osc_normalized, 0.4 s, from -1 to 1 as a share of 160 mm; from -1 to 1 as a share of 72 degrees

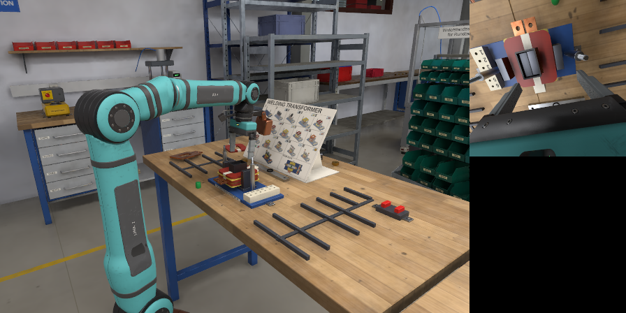R 568 21 122, -10 4 -99, 27 96 1, 110. Base. Camera -354 -732 495, 72 62 -31, 64 -77 -3

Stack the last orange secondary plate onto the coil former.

[0.183, 0.669, -0.007, -0.023, -0.017, 0.055, -1.00, 0.000, 0.000, 0.000]
